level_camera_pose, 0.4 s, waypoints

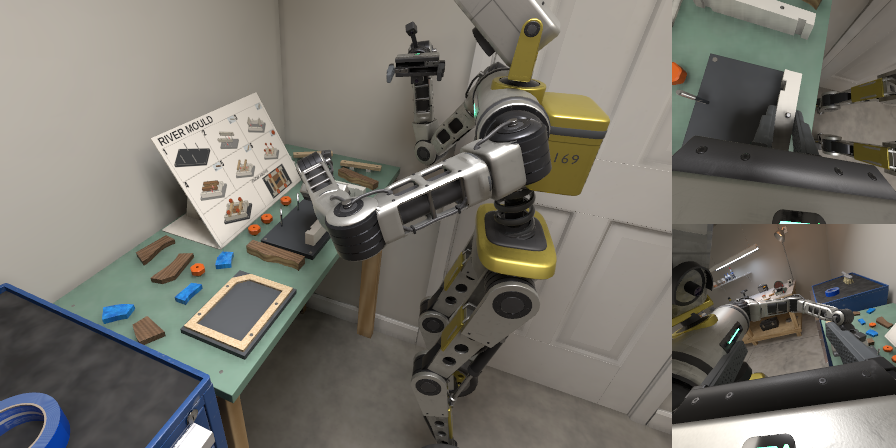R 197 240 1023, -24 8 -97, -96 12 25, 110. L 8 562 919, 24 82 53, 91 0 -41, 23. Base. Camera 614, 1 55 83, 100 -2 0
R549560506476508403404512525110 L502641480524582553591500459023 B500500500

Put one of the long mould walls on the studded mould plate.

L502643480524582553591500459000
